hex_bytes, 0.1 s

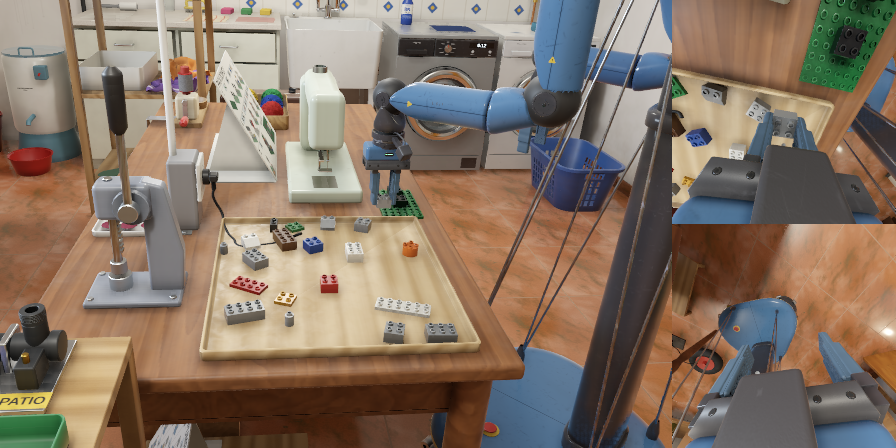R 527 472 1511, 0 100 0, 65 0 76, 94. L 123 518 1224, 0 100 -2, 99 1 12, 31. Base. Camera 1353, 2 43 90, 100 -4 0

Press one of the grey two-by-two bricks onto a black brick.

80080080080080080000095B8777FE800800800CA8800800800
